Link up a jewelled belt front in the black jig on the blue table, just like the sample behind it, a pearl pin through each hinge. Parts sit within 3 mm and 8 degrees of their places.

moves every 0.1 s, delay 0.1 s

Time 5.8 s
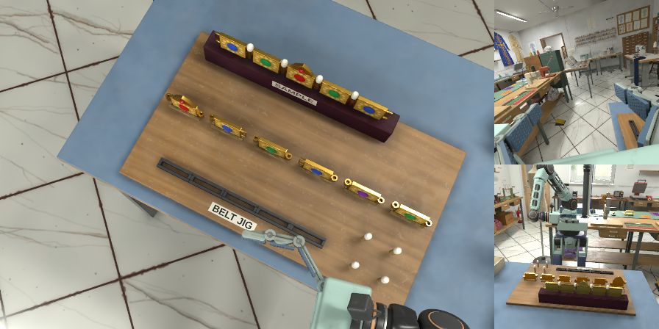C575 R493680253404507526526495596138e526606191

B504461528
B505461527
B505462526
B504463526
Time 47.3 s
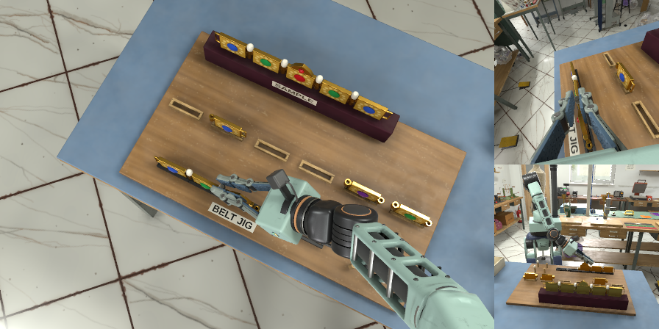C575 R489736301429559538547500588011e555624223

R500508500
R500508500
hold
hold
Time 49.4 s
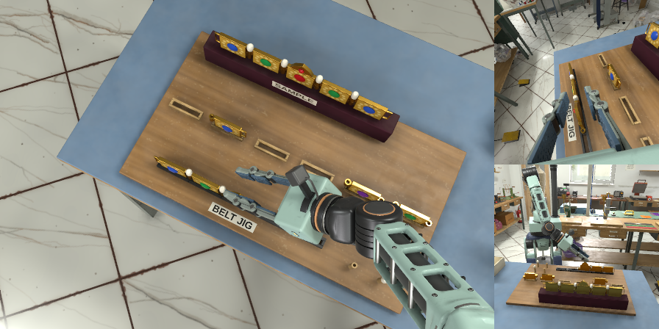C575 R500726299431562537547500588035e555616217

R549496493496500494500
R550498494496500493500
R550500493496500493500
R550500493496500492500
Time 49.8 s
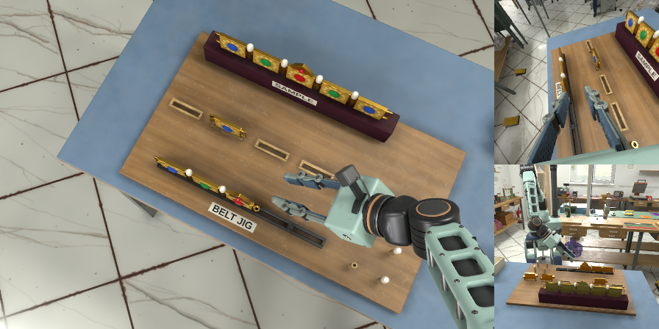C575 R521724296437570534547500588035e556611212

R549501493496500492500
R549502493496499492500
R549503493496500492500
R549503494496500492500
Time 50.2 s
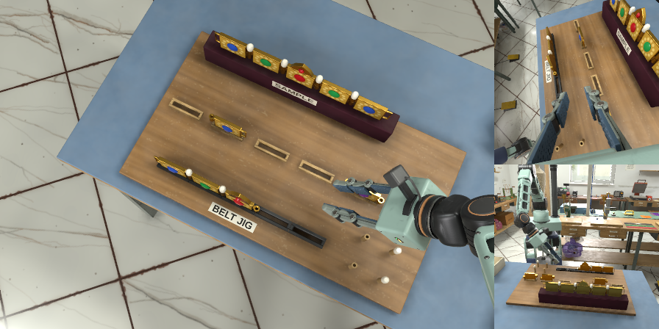C575 R543724292446579529547500588035e558610210

R550504493496500493500
R549505493496500494500
R549506493497500494500
R545506494498500495500
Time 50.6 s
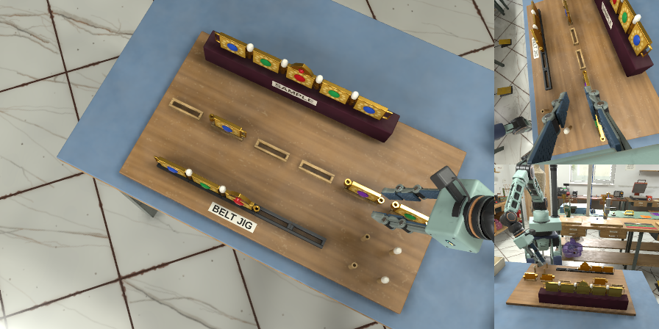C575 R565726289454586524547500588035e562613211

R537507495498500496500
R527507496499500497500
R515507498
R506505499
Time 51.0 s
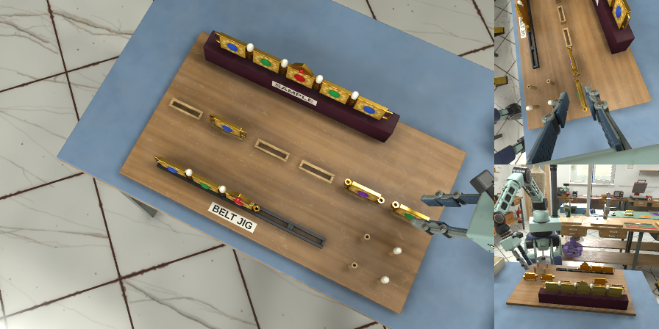C575 R582729286459589522547500588035e567617212

hold
R500500500
hold
hold
R500505501499500500495
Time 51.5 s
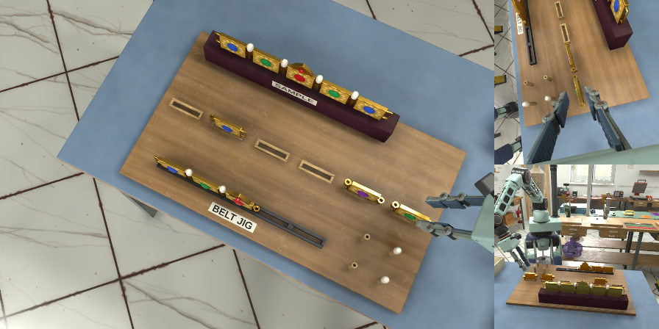C575 R583730286460589522547500588035e568618213

R501512502499500500491
R501519502
R500523500
R500520500
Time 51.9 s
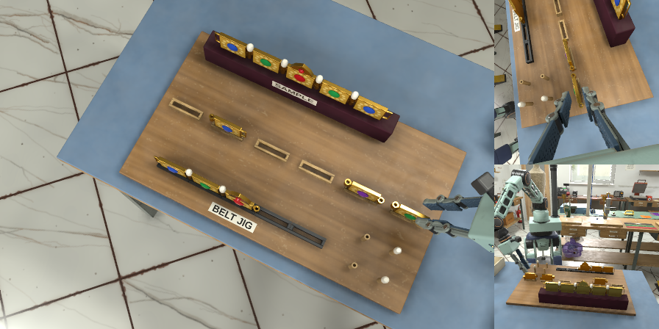C575 R584735286460589521547501588026e569621215

R500514500
R500506500
hold
hold
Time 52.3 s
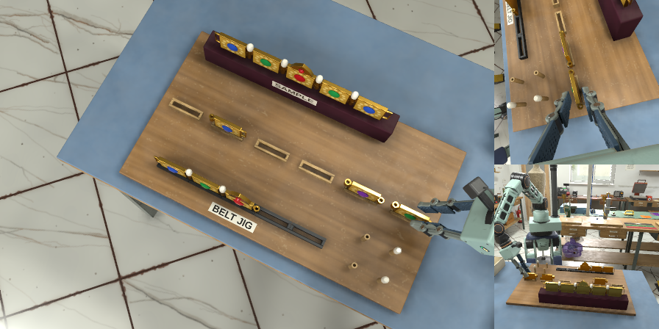C575 R584741286460589521547501588026e570624216

R500500500500500500474
hold
hold
hold
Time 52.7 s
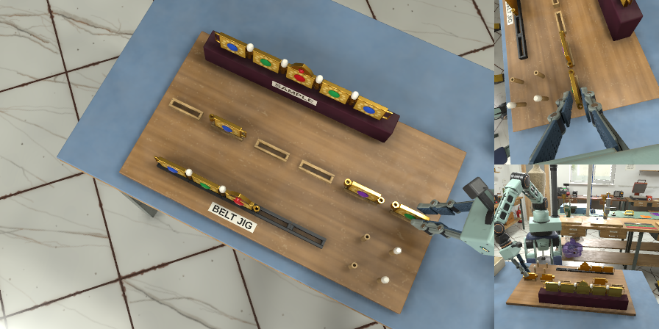C575 R584741286460589521547500588015e570624216

hold
hold
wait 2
R500496500
R499491500
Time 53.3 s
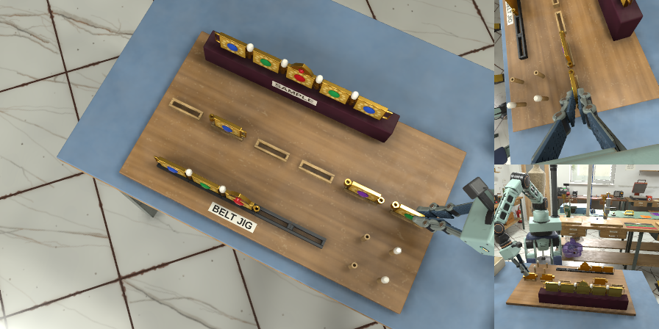C575 R584741286460589521547501588007e570624216

R494486497
R487485495
R474487496
R462491497500500500500
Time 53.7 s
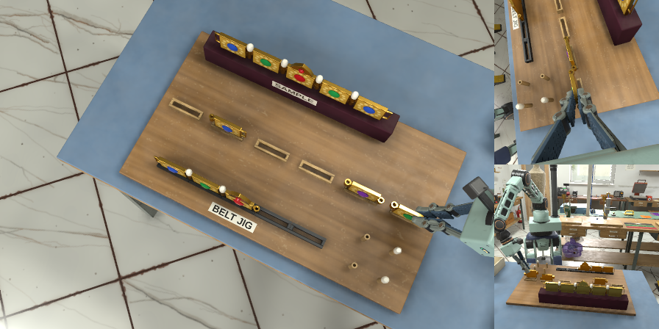C575 R581736285460589521547500588007e568620214

R454493499
R450493501
R450494503
R449495503
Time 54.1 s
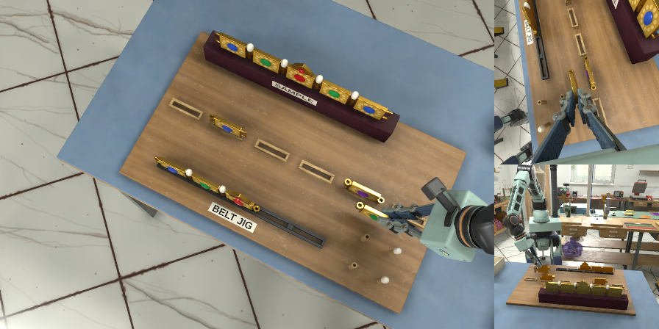C575 R562733285460589522547500588007e558612212

R450496503
R450496503
R450497502
R453498500
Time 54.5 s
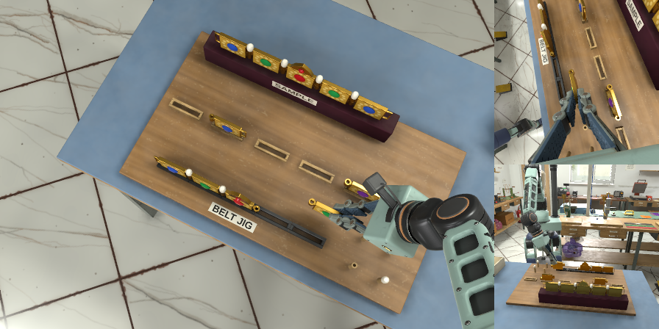C575 R539731287460589521547500588007e548607211

R459501497
R468503496
R481505496
R491506497
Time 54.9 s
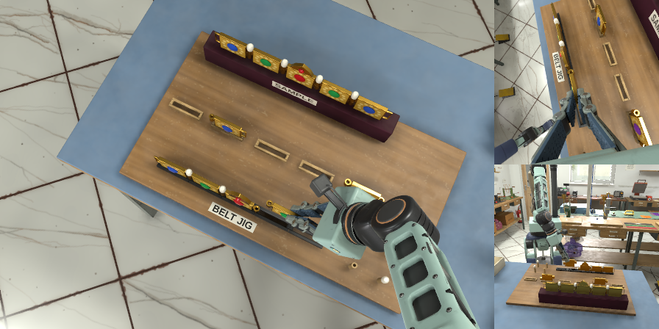C575 R521731286460589521547500588007e540605211

R498504498
hold
hold
R500500500
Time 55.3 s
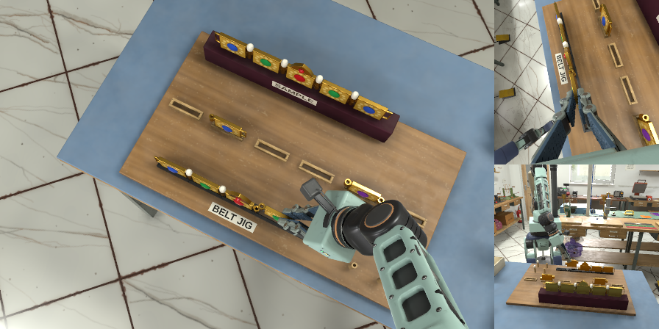C575 R519733285460589521547500588007e540606211

R500501500
R498503501
R496506502
R495510502
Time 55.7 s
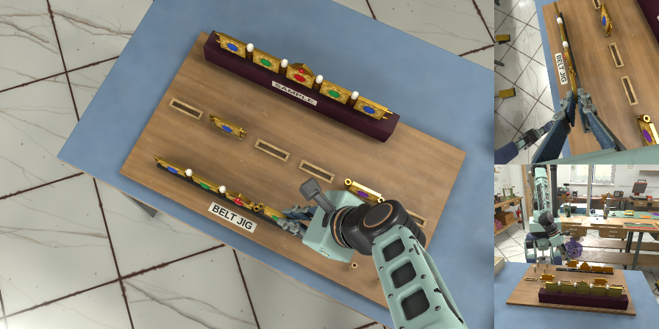C575 R518734286460589521547500588007e540606212

R496513502
R498511501
R500509500
R500508500
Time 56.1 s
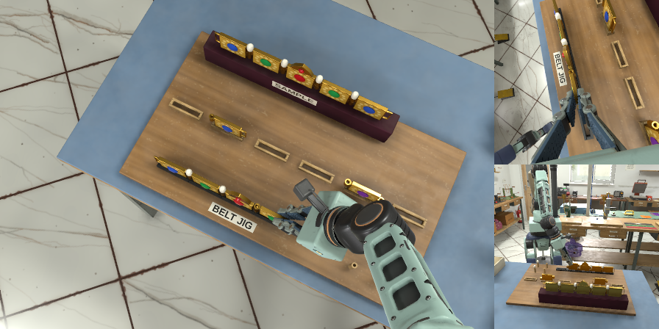C575 R517739286460589521547500588007e540609214

R500506500
R500503500
R500501500
hold
hold
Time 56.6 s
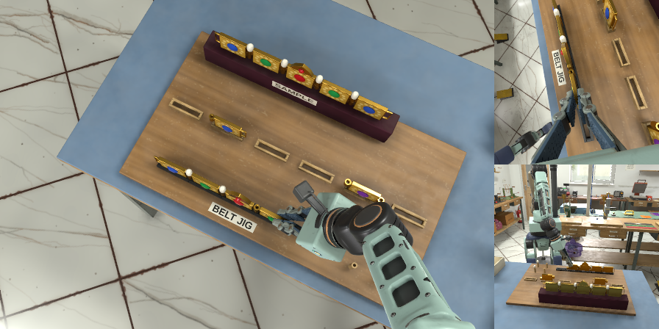C575 R517741286460589521547500588007e541611216

R500501500500500500528
hold
hold
hold
hold
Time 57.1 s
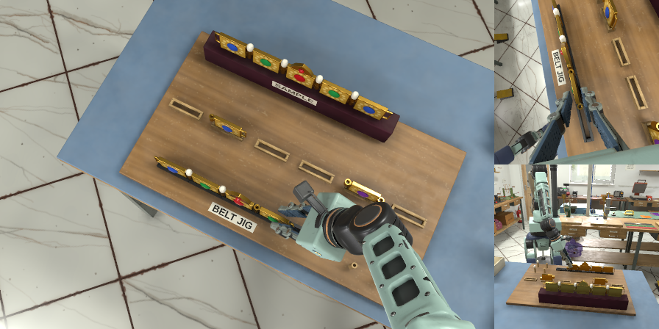C575 R517741286460589521547500588029e541611216

hold
R500497500
R500492500
R502488498
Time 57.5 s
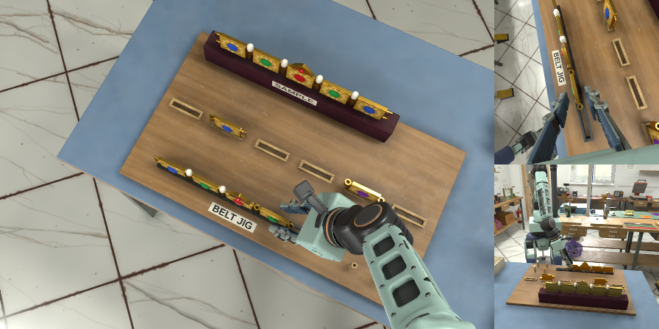C575 R517740286460589521547500588035e541610216

R507484496
R516484490501500502500
R527488483503500505500
R537491479504500508500
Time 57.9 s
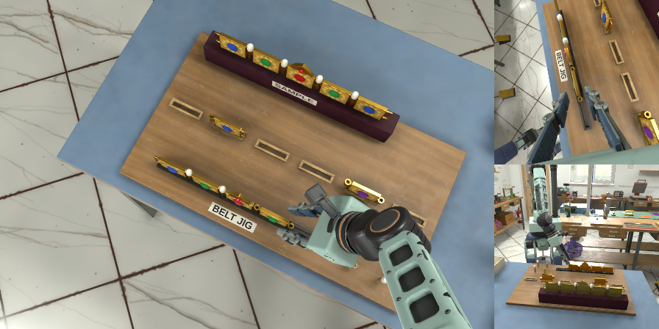C575 R522734283458588523547500588035e542606211

R542492475505500511500
R542493474506500513500e542501484
R544495474507500513500
R544496474506499513500
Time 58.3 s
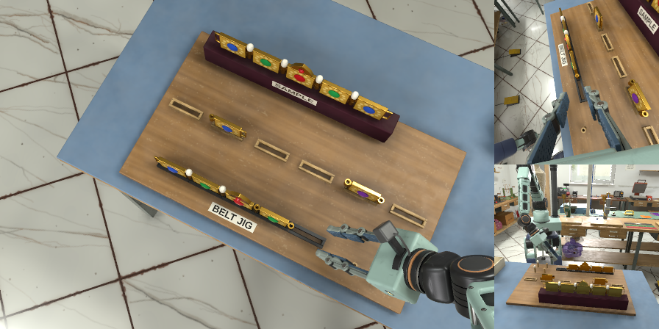C575 R540731272445578530548500588035e559604203

R544497474506499513500
R539499477505500511500
R534501479504500508500
R525503485502500505500
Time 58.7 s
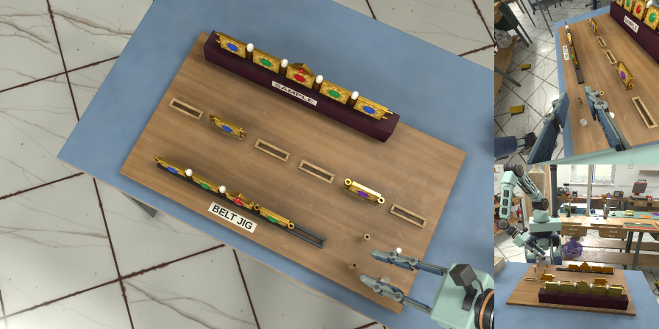C575 R558730260432564537548500588035e577609198

R515506491501500502500
R506505497
R501502499
hold
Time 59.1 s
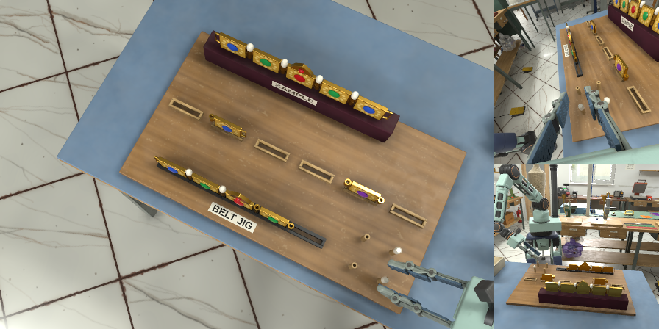C575 R564731257430561538547500588035e583613196

hold
R500505500500500500496
R500510500500500500493
R501515500
R501517500
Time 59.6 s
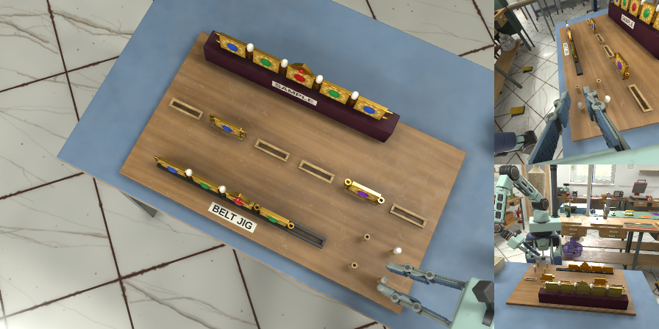C575 R564734257430561538547500588028e584615197

R500515500
R500511500
R500506500
hold
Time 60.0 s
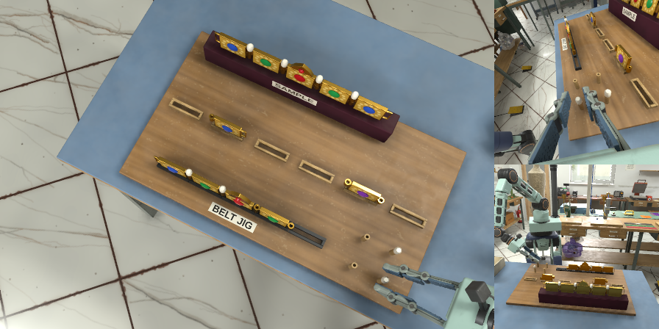C575 R564740257430561538547500588028e587619199

R500500500
R500500500500500500472
hold
hold
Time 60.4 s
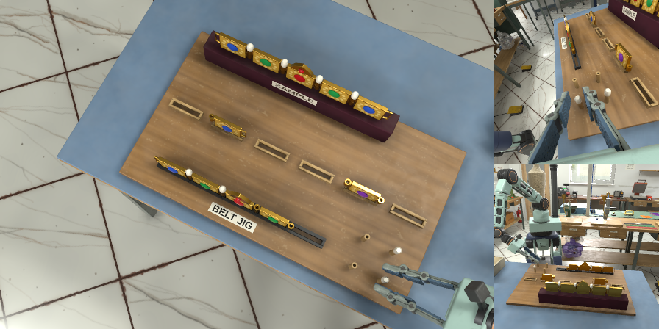C575 R564740257430561538547500588026e587620199

hold
hold
hold
hold
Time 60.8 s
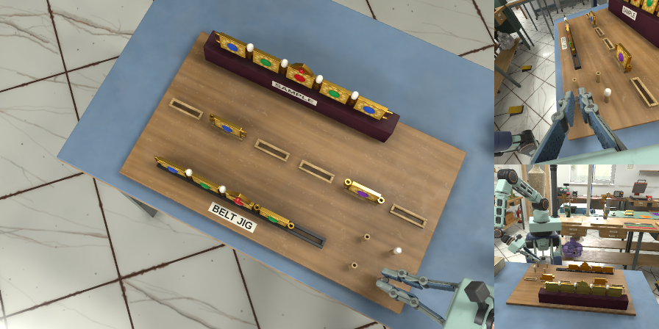C575 R564741257430561538547500588011e587620199

hold
R500495500
R500489500
R500482500
R499477501
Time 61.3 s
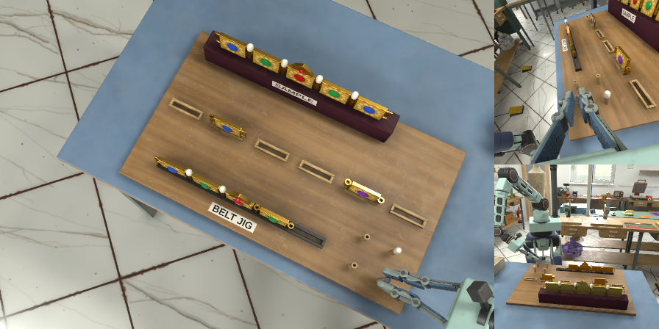C575 R564737257430561538547500588011e586618198

R493479504
R484485508
R472490516
R464493522
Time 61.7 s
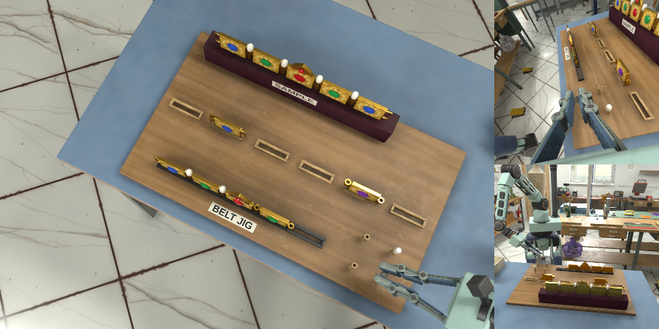C575 R559729260430561538547500588011e581612196

R458495524
R457496525500500500500
R456496526
R456496526
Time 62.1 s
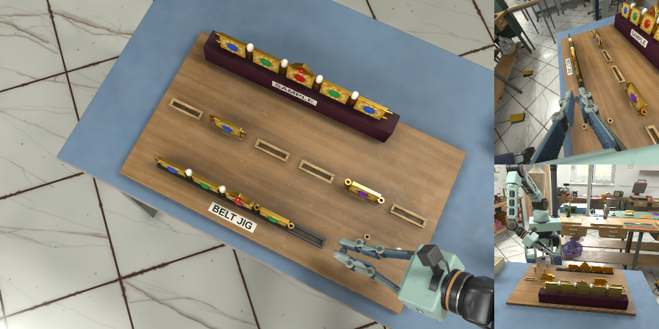C575 R541727271430561537547500588011e573610201

R456497526
R456498526
R455498526
R458499524
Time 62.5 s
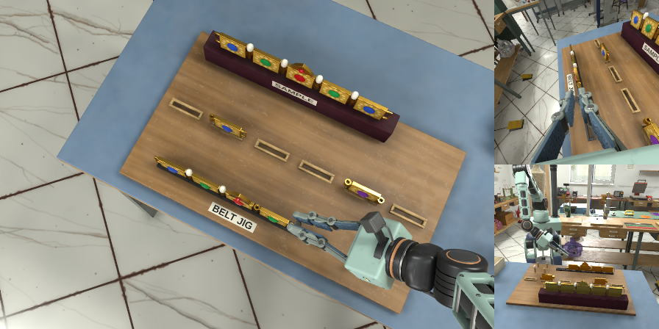C575 R521726283430561537547500588011e565610207

R463501521
R471504517
R484506510
R493507504
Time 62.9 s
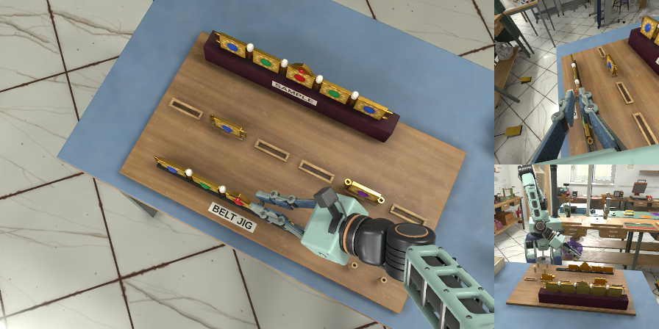C575 R506727292430561537547500588011e559613213

R499504502
hold
hold
hold
R501505499
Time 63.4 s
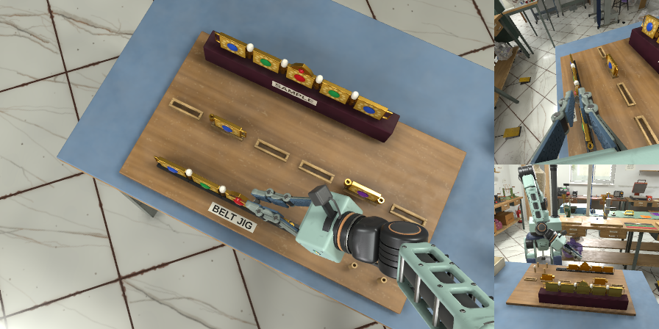C575 R505728292430561537547500588011e559615214

R501509499
R501511500
R500510501
R500510500
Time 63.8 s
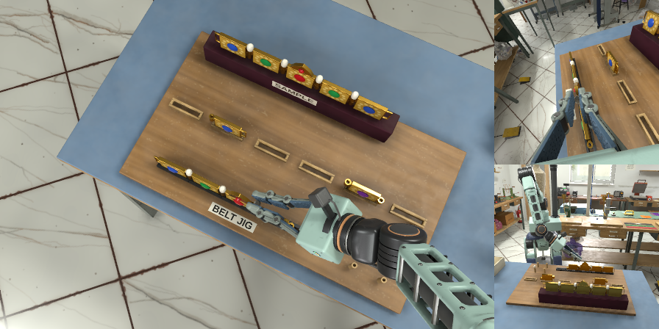C575 R506732292430561537547500588011e560617216

R500510500
R500509500
R500510500
R500509500
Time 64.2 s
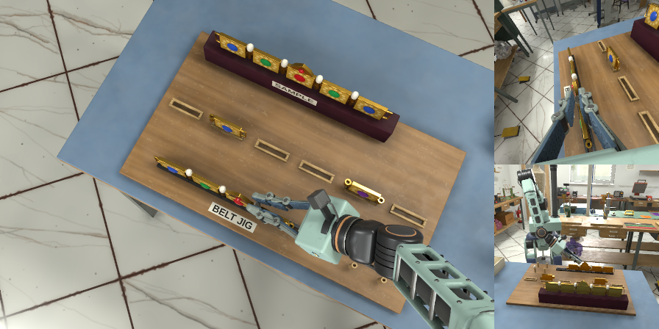C575 R506736292430561537547500588011e561620218

R500507500
R500504500
hold
hold
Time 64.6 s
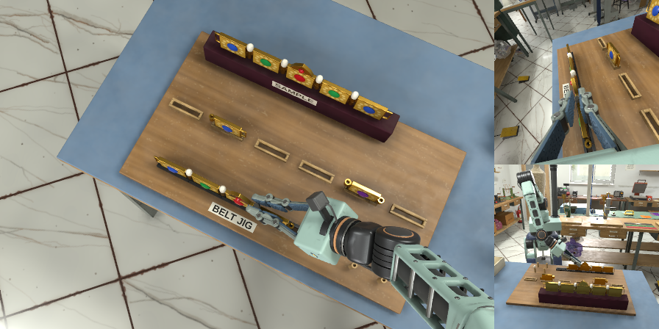C575 R506739292430561537547500588011e562622219

R500501500500500500524
hold
hold
hold
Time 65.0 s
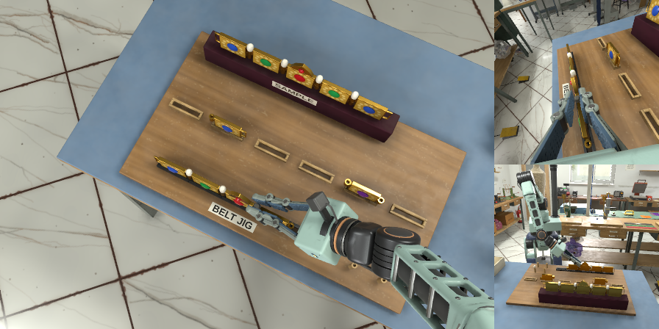C575 R506739292430561538547500588017e562622219

hold
hold
R500497500
R500493500
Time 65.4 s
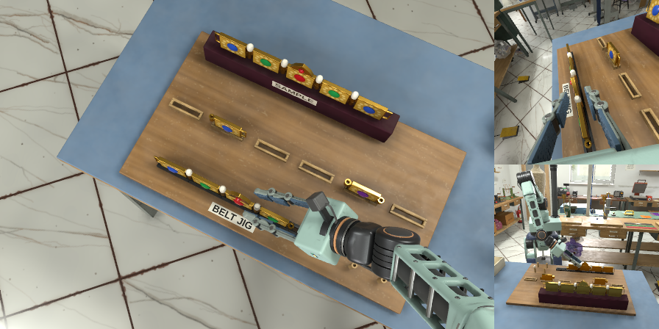C575 R506739292430561537547500588035e562622219

R500487501
R499480504
R497478514
R493484528500500501500
